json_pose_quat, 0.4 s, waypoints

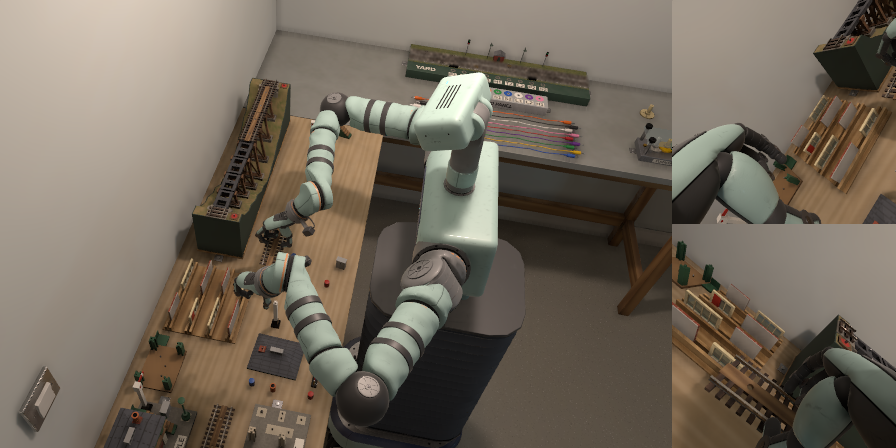R 439 16 112, 0 18 -98, 100 1 0, 19, tips 14 17 91, 14 60 92, 6 36 57. L 428 262 231, 0 0 -100, -97 26 0, 39, tips 13 -4 104, 13 -74 105, 5 -36 62. Base. Camera 189 982 1394, 6 -64 -76, -98 -18 7
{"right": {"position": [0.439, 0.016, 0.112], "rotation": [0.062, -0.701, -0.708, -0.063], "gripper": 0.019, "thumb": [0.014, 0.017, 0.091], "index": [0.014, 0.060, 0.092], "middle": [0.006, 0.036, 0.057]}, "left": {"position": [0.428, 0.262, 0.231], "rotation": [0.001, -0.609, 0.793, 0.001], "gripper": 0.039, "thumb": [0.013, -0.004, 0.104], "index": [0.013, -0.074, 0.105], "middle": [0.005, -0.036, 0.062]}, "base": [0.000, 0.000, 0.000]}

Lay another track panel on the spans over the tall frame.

{"right": {"position": [0.495, -0.072, 0.177], "rotation": [0.062, -0.704, -0.705, -0.062], "gripper": 0.004, "thumb": [0.014, 0.030, 0.087], "index": [0.016, 0.047, 0.087], "middle": [0.006, 0.037, 0.056]}, "left": {"position": [0.428, 0.262, 0.232], "rotation": [0.002, -0.610, 0.793, 0.001], "thumb": [0.013, -0.003, 0.104]}}
